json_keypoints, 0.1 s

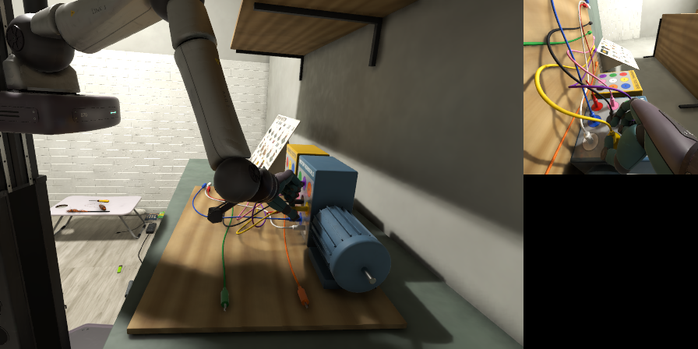R 647 -50 909, 72 25 -65, -8 96 28, 8, tips 17 31 108, 18 63 107, 6 45 72, -10 41 63, -22 39 57. Base. Camera 556 -652 1154, 1 97 -26, 100 1 6
{"arm": {"points": [560.9, -79.6, 986.7, 648.3, -63.2, 904.9, 646.0, -36.2, 912.7], "thumb": [17.4, 30.6, 107.6], "index": [18.0, 62.8, 107.4], "middle": [5.9, 44.7, 71.9], "ring": [-10.0, 41.2, 62.8], "little": [-21.9, 39.4, 56.9]}, "base": [0.0, 0.0, 0.000]}

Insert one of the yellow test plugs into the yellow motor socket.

{"arm": {"points": [548.9, -85.3, 998.0, 636.2, -69.7, 915.8, 633.7, -41.0, 924.0], "thumb": [17.0, 29.5, 107.2], "index": [17.0, 64.8, 108.4], "middle": [5.7, 43.8, 73.4], "ring": [-9.9, 41.0, 64.3], "little": [-21.4, 39.5, 58.6]}, "base": [-0.1, 0.0, 0.000]}
